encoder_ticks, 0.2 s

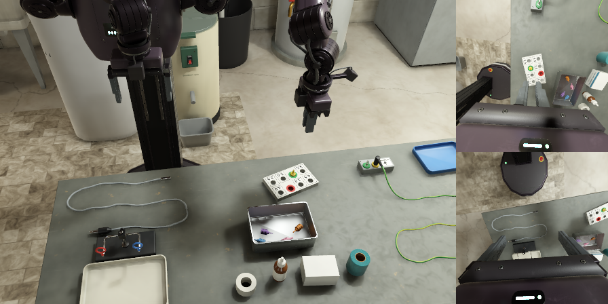R joints 155 -1 -124 108 -33 51 -153, 372 53 316, 0 0 -100, 0 100 0, 110. L joints -9 128 -10 109 -57 29 33, 393 467 216, -1 0 -100, 100 10 -1, 14. Torso joints 742. Camera 1167 202 917, -70 5 -71, 7 100 0
3810,2032,633,3282,1677,2628,304,110,1941,3505,1935,3289,1398,2375,2423,14,742

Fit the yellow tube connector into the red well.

3810,2032,634,3282,1677,2628,305,110,1935,3489,1928,3318,1418,2339,2407,14,742
